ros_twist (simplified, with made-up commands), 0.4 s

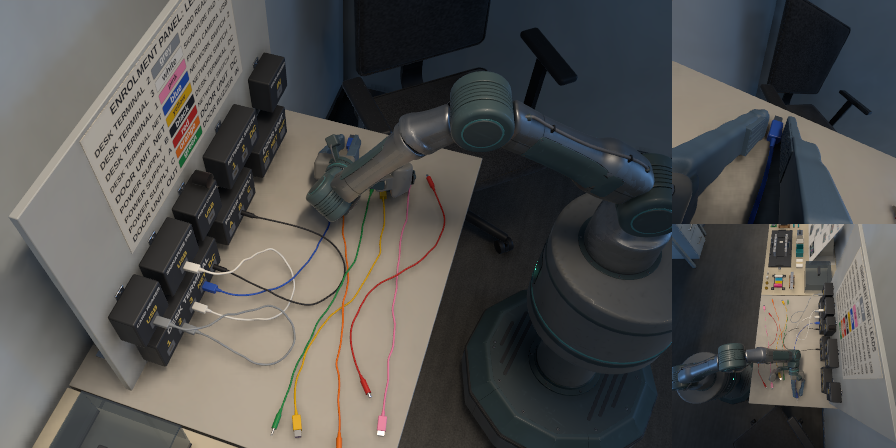R 655 59 19, 29 -89 -36, -94 -34 6, 20. Base. Camera 117 1003 1254, 30 -48 -82, -86 -52 -1

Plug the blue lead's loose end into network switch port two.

twist: {linear: {x: 0.001, y: 0.001, z: -0.002}, angular: {x: -0.02, y: 0.00, z: 0.00}}
gripper: {position: 0.000}
cmd_vel: {linear: {x: 0.000, y: 0.000}, angular: {z: 0.000}}
